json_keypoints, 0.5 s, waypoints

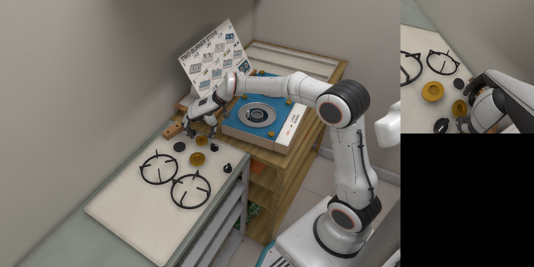R 670 144 59, 2 1 -100, 71 70 2, 61, tips 21 26 177, 34 108 178, 9 108 178, -14 57 94, -30 56 84. Base. Camera -77 595 942, 60 -36 -71, -58 -81 -8
{"arm": {"points": [667.5, 142.0, 179.2, 641.0, 115.5, 58.3, 698.6, 171.9, 60.2], "thumb": [21.5, 25.6, 176.7], "index": [33.5, 107.5, 178.0], "middle": [8.8, 107.7, 178.1], "ring": [-14.0, 57.0, 94.1], "little": [-30.0, 55.5, 84.5]}, "base": [0.0, 0.0, 0.000]}

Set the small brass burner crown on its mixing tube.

{"arm": {"points": [666.4, 142.2, 148.5, 639.9, 115.7, 27.6, 697.5, 172.0, 29.4], "thumb": [21.4, 25.9, 176.7], "index": [34.3, 107.5, 178.0], "middle": [8.7, 107.8, 178.0], "ring": [-14.0, 57.1, 94.3], "little": [-30.3, 55.4, 84.0]}, "base": [0.0, -0.1, 0.000]}
